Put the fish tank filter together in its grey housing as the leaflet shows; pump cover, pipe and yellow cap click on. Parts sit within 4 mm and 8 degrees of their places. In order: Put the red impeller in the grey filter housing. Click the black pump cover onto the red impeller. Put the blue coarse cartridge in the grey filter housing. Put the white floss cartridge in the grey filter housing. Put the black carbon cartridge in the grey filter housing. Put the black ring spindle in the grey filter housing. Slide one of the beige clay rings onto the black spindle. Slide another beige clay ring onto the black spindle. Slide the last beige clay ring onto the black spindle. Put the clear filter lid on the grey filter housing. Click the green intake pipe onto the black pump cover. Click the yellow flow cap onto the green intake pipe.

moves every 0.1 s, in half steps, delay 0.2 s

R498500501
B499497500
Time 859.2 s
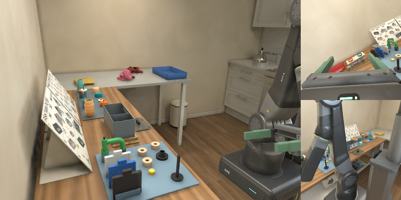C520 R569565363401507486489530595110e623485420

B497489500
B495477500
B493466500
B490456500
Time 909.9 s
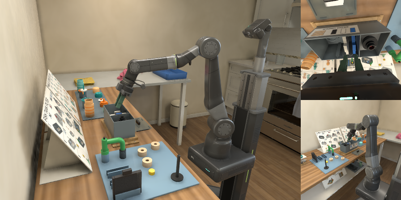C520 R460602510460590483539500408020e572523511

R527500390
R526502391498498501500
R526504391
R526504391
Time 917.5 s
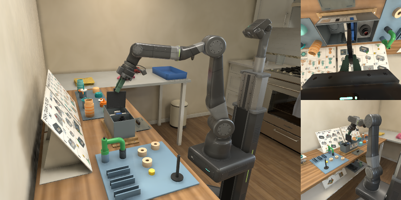C520 R459582515454586480540500408011e577522513

R500508514
R501504502
hold
hold
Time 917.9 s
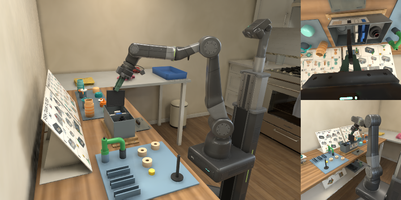C520 R456585524454586480540500408011e574522515

hold
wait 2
R505498497
hold
hold
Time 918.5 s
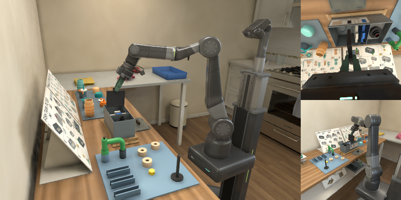C520 R456585524454586480540500408011e574522515

hold
R501506497
R502512496500502500500
R502514496
R502510499
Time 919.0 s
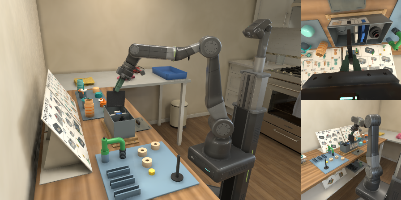C520 R457585524454586480540500408011e574522515

R504508502
R506506501502500499500
R501508497504500492500
R494512494507500488500
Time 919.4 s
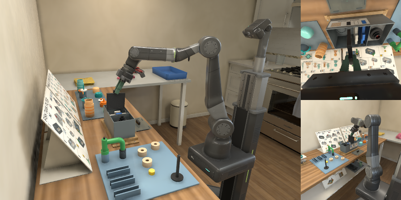C520 R457588524454586480539500408011e574522515

R493522497503500491500
R499532498501500497500
R502546499
R502558499
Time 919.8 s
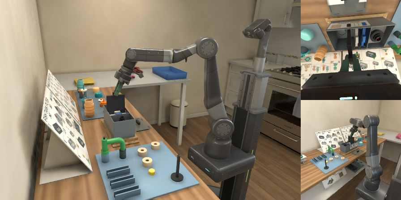C520 R456592523459590483539500408011e570524514

R502568499
R502570499
R502562499
R502548499
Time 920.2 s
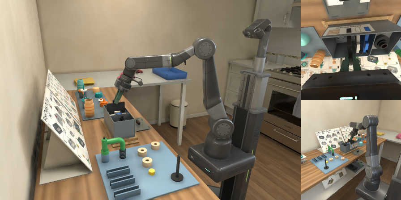C520 R456604523459590483539500408011e567525514

R503530501
R503514501
hold
R502500499
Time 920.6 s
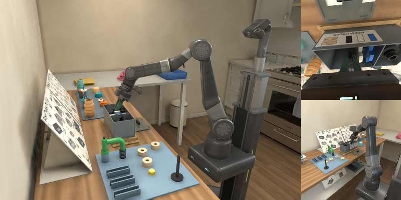C520 R456615523459590483539500408011e563526515

hold
hold
R502498499500500500510
R502498499500500500509
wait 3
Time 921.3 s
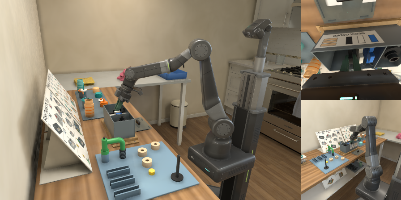C520 R456616523459590483539500408011e563526515

hold
R503496501
R503484501
R505466497
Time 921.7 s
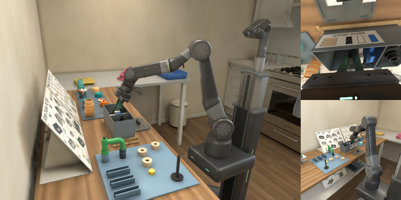C520 R455616523459590483539500408020e563526515

R515448483
R527438465500498500518
R545456441500494500500
R559482422502490499500
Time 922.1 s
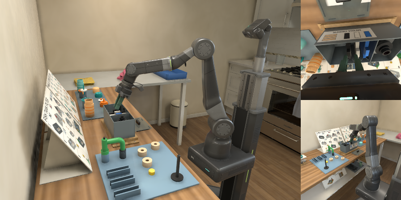C520 R457608521459590483539500408020e566525514

R565496413502490499500
R566498415499492498500
R566498415499492498500
R566500415501492497500
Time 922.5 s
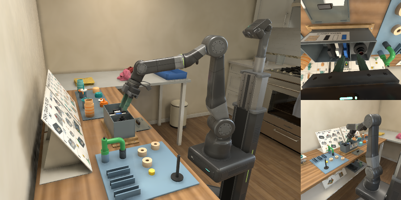C520 R468604506461590481545501410038e579521511

R565500413502490499500
R563500414500490500500
R564500416499492498500
R564500416499492498500
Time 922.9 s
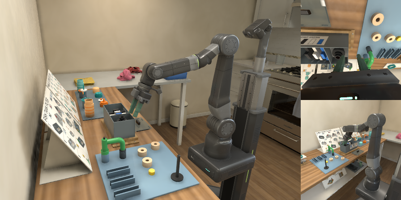C520 R482604488463591480550501413038e591519510

R565500413499490498500
R565500413499490498500
R564500416501492497500
R564500416501492497500
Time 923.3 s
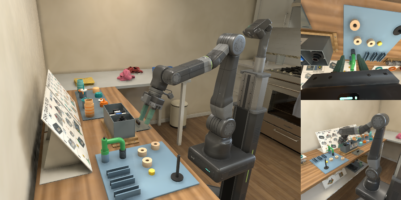C520 R498604467465591477556501417038e599519511

R563500414499492498500
R563500414499490498500
R563500414499490498500
R563500414499492498500
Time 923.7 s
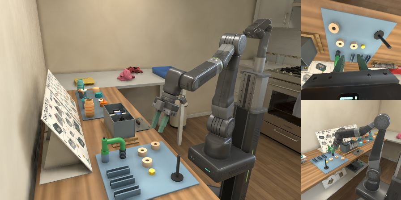C520 R510604450467591476560501420038e601519513

R563502414501490497500
R561504418501488497500
R551510432499492498500
R537514451
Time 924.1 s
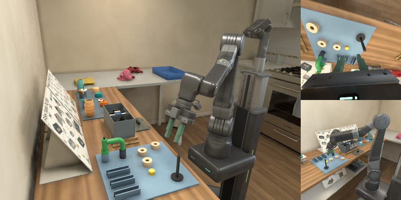C520 R526605429470592474567501425038e600519511

R520514472499498498500
R507512488
hold
hold
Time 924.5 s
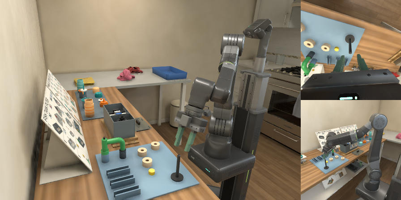C520 R533607420471592474568501427038e599519506

hold
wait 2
R498500504
hold
hold
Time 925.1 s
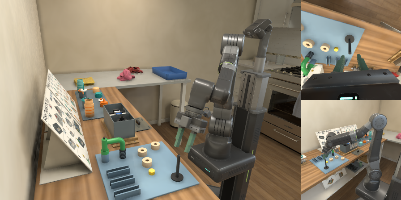C520 R533608420471592473569500427038e598519505

hold
R496516501
R492534498
R489546495
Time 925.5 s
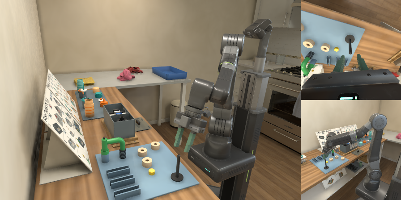C520 R533608420471592473569500427038e598519506

R491546494
R495534496
R497518499
R498506501
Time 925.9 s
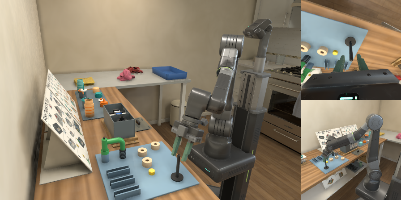C520 R531618419472592473569500427038e596520500

hold
hold
R501500502500500500462
hold
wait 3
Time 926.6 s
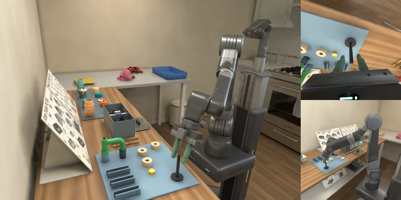C520 R530620419471592473569500427038e595520499

hold
hold
hold
hold
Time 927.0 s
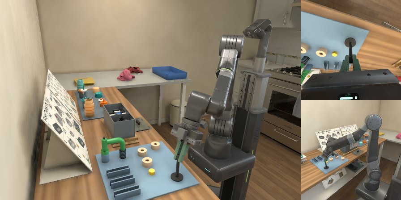C520 R530620419471592473569500427010e595520499

hold
R499482503
R498462504
R491436516
R481416529
R467416548
R455430566
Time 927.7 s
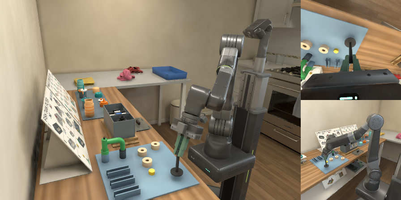C520 R529612420471592473569500427010e597519503

R448444576500504500500
R445456583500506500500
R441466588501514502500
R439472589501522502500
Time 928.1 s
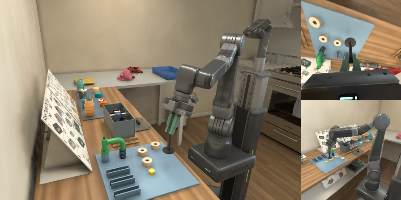C520 R520596433472592473568499427010e601519512

R438478590503524501500
R436484591503522501500
R436488591501520502500
R439492592500518500500
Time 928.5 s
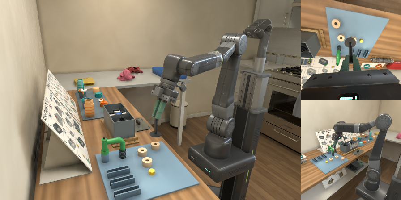C520 R507590453468592477558500418010e603519514

R439494592500518500500
R436496591503516501500
R436496591503514501500
R437498593501516502500
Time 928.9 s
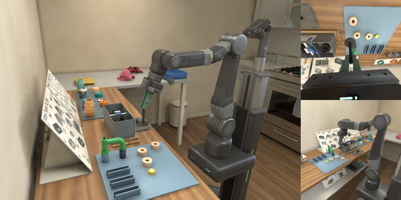C520 R494587473466592481546499411011e601519512

R437496593501516502500
R439496592501514502500
R438498590500514500500
R436496591500514500500
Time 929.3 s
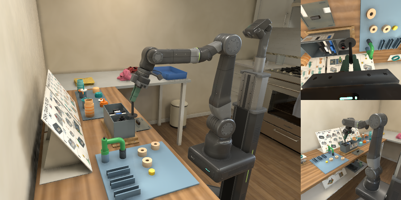C520 R482587490464592485538500407011e592519510

R437496593503514501500
R440496591503516501500
R443496587501518502500
R445498583501518502500
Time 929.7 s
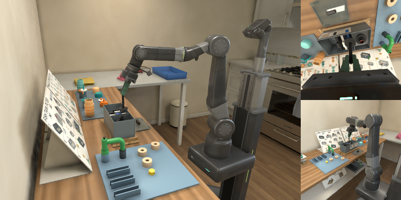C520 R466586513463592489527500404011e580521511

R453500570501512502500
R466504554
R482504531
R493504512
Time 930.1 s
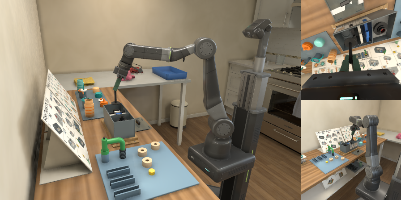C520 R453586531461592494516500401011e567525515

R499502503
hold
hold
hold
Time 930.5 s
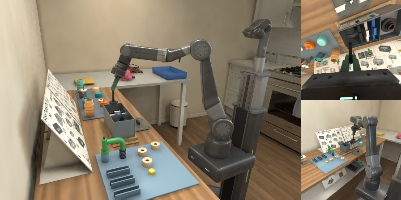C520 R450587535461592494515500401011e563526516

R503498498
hold
R507498496
hold
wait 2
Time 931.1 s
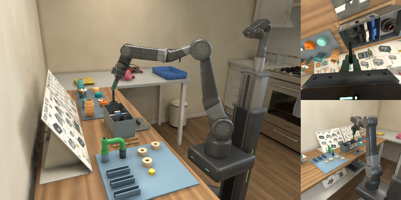C520 R451587535461592494515500401011e564526516

R502502499
R502506499
hold
R502500499
hold
